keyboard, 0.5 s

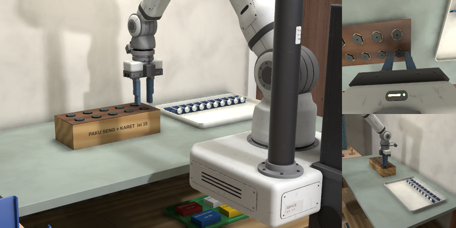R -82 404 1668, 0 100 -1, 82 0 57, 31. Base. Camera 506, 0 26 97, 100 0 0

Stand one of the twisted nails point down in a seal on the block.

> d5 r24 w8 k4 e17 l2 x13
